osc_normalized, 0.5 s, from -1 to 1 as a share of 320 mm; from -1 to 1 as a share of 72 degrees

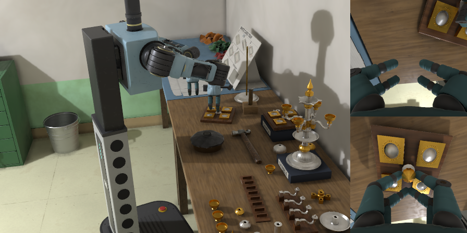R 444 77 48, 0 0 -100, -51 -86 0, 20, tips 19 -18 130, 19 18 131, -19 5 125, -19 -5 126. L 396 223 76, 0 -1 -100, -39 -92 0, 34, tips 19 25 110, 19 -25 109, -19 -25 110, -19 25 110. Base. Camera -417 -1636 967, 32 84 -45, 92 -38 -6

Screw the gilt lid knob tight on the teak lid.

[-0.003, 0.001, 0.005, 0.000, 0.000, 0.000, 0.91, 0.000, 0.003, -0.003, 0.000, -0.007, -0.009, 0.000, -0.004, -0.003, 0.000, 0.004, -0.001, 0.000, 0.000, 0.000, 0.000, 0.000, 0.000, 0.39, 0.000, 0.000, 0.000, 0.000, 0.000, 0.000, 0.000, 0.000, 0.000, 0.000, 0.000, 0.000, 0.000, 0.000, 0.000]
